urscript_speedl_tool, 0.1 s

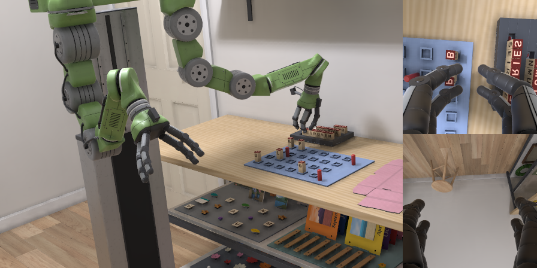R -115 435 1256, 44 71 -55, 78 0 63, 126, tips 18 -74 147, 18 74 147, -18 74 147, -18 -74 147. L 338 627 2102, -19 96 20, 72 0 70, 21, tips 18 19 146, 18 -19 147, -18 -19 146, -18 19 147. Base. Camera 1518, -3 28 96, 99 10 0

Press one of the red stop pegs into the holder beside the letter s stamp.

speedl(in_tool([0.000, 0.000, 0.000, 0.00, 0.00, 0.00]), a=5) # right
rq_move(0) # right
set_thumb([0.000, 0.000, 0.000]) # right
set_index([0.000, 0.000, 0.000]) # right
set_middle([0.000, 0.000, 0.000]) # right
set_ring([0.000, 0.000, 0.000]) # right
speedl(in_tool([-0.171, -0.208, -0.053, 0.00, 0.00, 0.00]), a=5) # left
rq_move(212) # left
set_thumb([0.000, 0.000, 0.000]) # left
set_index([0.000, 0.000, 0.000]) # left
set_middle([0.000, 0.000, 0.000]) # left
set_ring([0.000, 0.000, 0.000]) # left
set_base([0.000, 0.000, 0.00])
